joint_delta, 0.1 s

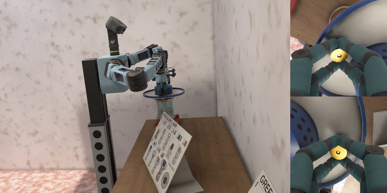R joints 72 61 -63 136 -86 94 -22, 340 -151 1084, 2 18 -98, 10 -98 -18, 0, tips 19 -3 130, 19 4 129, -19 7 131, -19 -6 130. L joints 106 39 -98 123 -77 75 20, 357 46 1084, -2 -18 -98, 46 -87 15, 0, tips 19 4 131, 19 -8 131, -19 -2 129, -19 5 130. Torso joints 774. Base. Camera 342 -1699 1414, -7 97 -21, 99 5 -9

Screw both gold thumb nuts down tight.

R506501493496505496864500t500503499i500496498m500493497r500507497 L474503525498489518131500t499494497i500509496m500504498r500494497 B500500500
